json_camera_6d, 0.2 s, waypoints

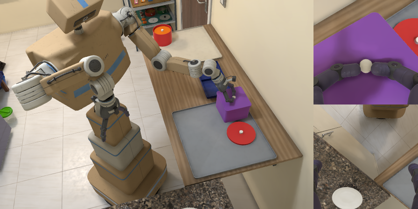R -167 87 1094, 9 66 74, 58 -64 50, 126, tips 0 -74 146, 0 74 147. L 417 -34 1439, 65 64 41, -35 73 -59, 13, tips 0 15 128, 0 -14 128. Base. Camera 2095, -9 -67 -74
{"right": {"position": [-0.167, 0.087, 1.094], "rotation": [-0.811, -0.384, 0.441, 0.578, -0.642, 0.504], "gripper": 0.126, "thumb": [0.000, -0.074, 0.146], "index": [0.000, 0.074, 0.147]}, "left": {"position": [0.417, -0.034, 1.439], "rotation": [0.676, -0.243, -0.695, -0.347, 0.727, -0.592], "gripper": 0.013, "thumb": [0.000, 0.015, 0.128], "index": [0.000, -0.014, 0.128]}, "base": [0.000, 0.000, 0.000]}

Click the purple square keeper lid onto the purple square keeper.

{"right": {"position": [-0.167, 0.087, 1.094], "rotation": [-0.811, -0.383, 0.441, 0.578, -0.641, 0.505], "gripper": 0.126, "thumb": [0.000, -0.074, 0.146], "index": [0.000, 0.074, 0.147]}, "left": {"position": [0.416, -0.019, 1.458], "rotation": [0.683, -0.248, -0.687, -0.347, 0.718, -0.604], "gripper": 0.000, "thumb": [0.000, 0.005, 0.124], "index": [0.000, 0.005, 0.120]}, "base": [-0.001, 0.000, 0.000]}
